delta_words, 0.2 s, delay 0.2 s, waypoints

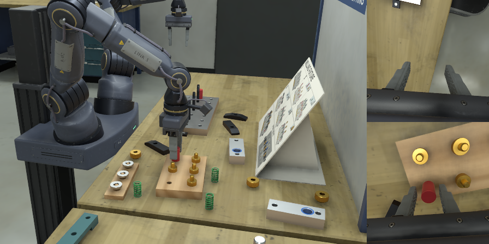R -15 508 1022, 0 100 0, -25 0 -97, 39. L -17 335 1749, -1 100 0, -100 -1 10, 61. Base. Camera 559, 1 38 93, 100 -1 0

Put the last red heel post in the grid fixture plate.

R right 0 tipaway 0 close 30 L right 0 tipaway 0
